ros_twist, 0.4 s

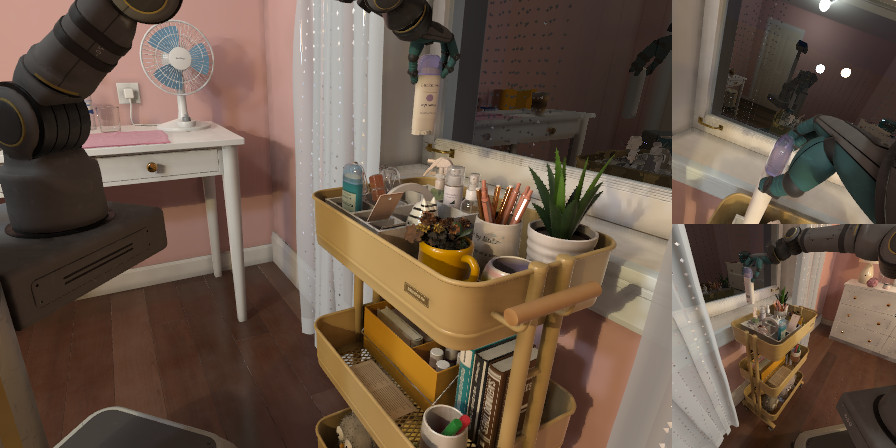R 425 -513 994, 53 10 -84, 57 -77 27, 42, tips 13 10 105, 17 65 105, 3 63 106. Camera -420 -608 1009, 89 29 -35, 31 -95 0

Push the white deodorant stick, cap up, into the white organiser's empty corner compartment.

twist: {linear: {x: 0.019, y: -0.007, z: -0.041}, angular: {x: 0.00, y: -0.03, z: 0.05}}
gripper: {position: 0.027}
thumb: {thumb_x: 0.000, thumb_y: 0.000, thumb_z: 0.000}
index: {index_x: 0.000, index_y: 0.000, index_z: 0.000}
middle: {middle_x: 0.000, middle_y: 0.000, middle_z: 0.000}
